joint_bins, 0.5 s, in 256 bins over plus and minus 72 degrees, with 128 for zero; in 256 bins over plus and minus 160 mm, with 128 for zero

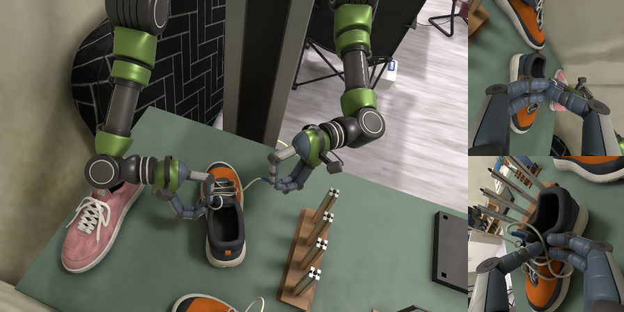R joints 3 21 35 78 -104 18, 505 -24 105, 17 82 -54, 61 -52 -60, 5, tips 0 -12 130, 12 10 131, -12 9 131. L joints 12 -19 92 105 -71 48, 464 102 190, 67 -56 -49, 9 -60 80, 0, tips 0 6 129, 12 -4 131, -12 -6 131. Torso joints 803. Base. Camera 810 71 790, -55 -8 -83, -22 98 4

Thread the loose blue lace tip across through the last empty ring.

128 128 128 128 128 128 0 128 132 128 128 122 128 128 123 128 128 128 128 128 128 128 0 128 128 128 128 128 128 128 128 128 128 128 128 128
